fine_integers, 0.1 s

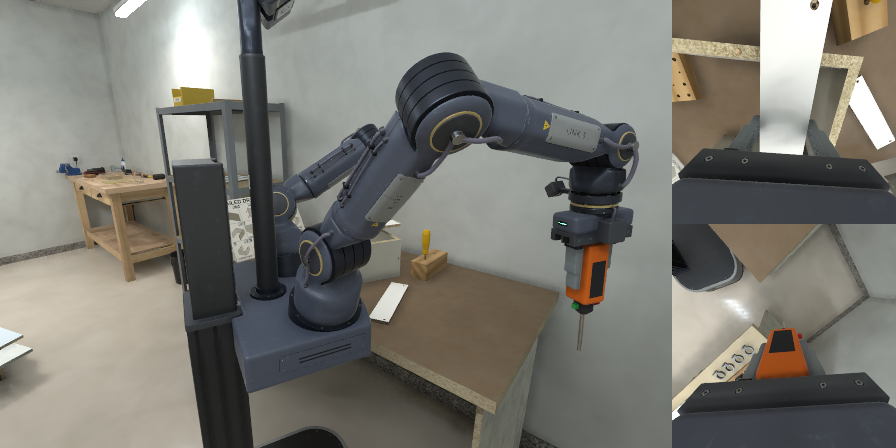R 422 -457 342, 7 -5 -100, 97 -22 8, 42. L 493 413 205, 0 0 -100, -5 -100 0, 65. Base. Camera -194 -764 597, 40 87 -27, 91 -42 -1
42168,-45712,34153,23954,19023,309,4178,49298,41293,20488,31389,-863,23,6530,0,0,0

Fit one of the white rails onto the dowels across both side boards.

42158,-45700,34262,23953,19021,319,3180,47479,43792,20344,31406,-854,21,5532,5,13,-1
